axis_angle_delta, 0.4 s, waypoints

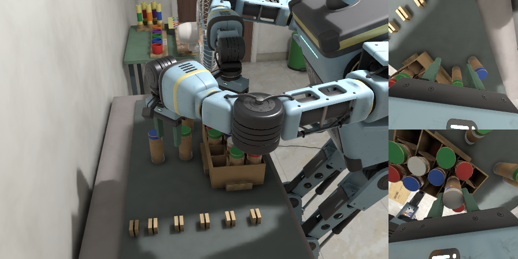R 374 -4 177, 0 0 -100, 76 -65 0, 43. L 561 143 182, 0 0 -100, 76 -64 0, 58. Base. Camera 475 909 752, 1 -81 -58, -100 1 -3

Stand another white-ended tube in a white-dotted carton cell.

right position: 0.1 0.0 -5.4; gripper: 3.8
left position: 0.0 0.0 0.0
